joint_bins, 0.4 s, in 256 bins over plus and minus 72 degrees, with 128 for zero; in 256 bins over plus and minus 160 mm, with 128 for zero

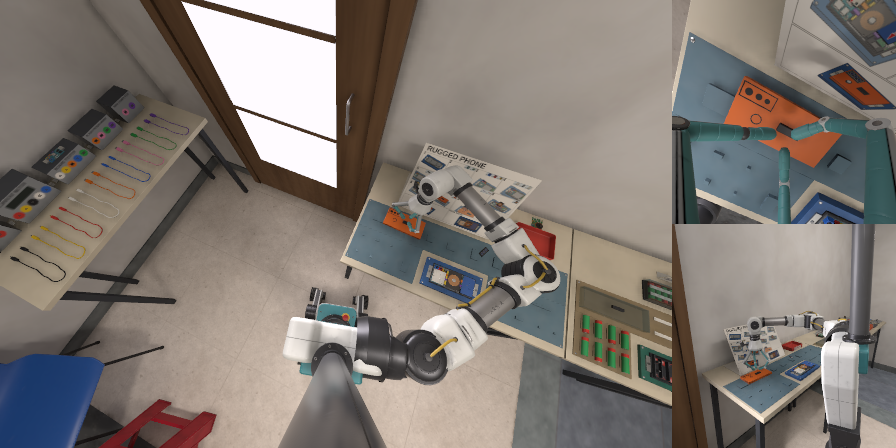R joints 91 57 -87 96 -89 90 -34, 529 -243 28, -6 5 -100, -29 -96 -3, 22, tips 0 -18 168, 15 9 168, -15 9 168. Torso joints 274. Base. Camera 122 0 950, 35 6 -93, 15 -99 -1

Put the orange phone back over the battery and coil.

127 128 128 128 127 127 128 34 128 128 128 128 128 128 128 128 128 128 128 128 128
